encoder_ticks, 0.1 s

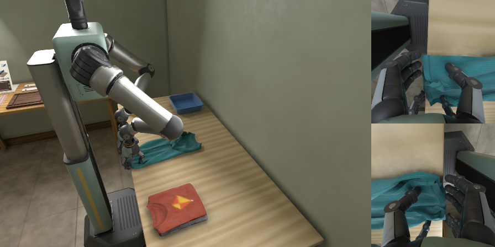R joints 51 28 -126 119 -47 -56 -12, 157 -107 21, 2 7 -100, -100 0 -2, 48, tips 0 -34 145, 23 32 146, 0 32 147, -23 32 147. L joints 54 6 -129 112 -58 -51 13, 148 24 21, 2 -7 -100, 100 1 2, 49, tips 0 34 145, 23 -32 146, 0 -32 147, -23 -32 146. Torso joints 917. Base. Camera 134 -1022 897, 28 77 -57, 94 -34 0
2629,2368,619,3405,1514,1414,1911,48,0,-34,145,23,32,146,0,32,147,-23,32,147,2666,2117,580,3322,1390,1471,2198,49,0,34,145,23,-32,146,0,-32,147,-23,-32,146,917,0,0,2048

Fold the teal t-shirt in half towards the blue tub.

2628,2367,618,3399,1521,1416,1905,49,0,-34,145,23,32,147,0,32,147,-23,32,147,2664,2118,577,3318,1397,1471,2191,50,0,34,145,23,-32,146,0,-32,147,-23,-32,147,917,0,0,2048
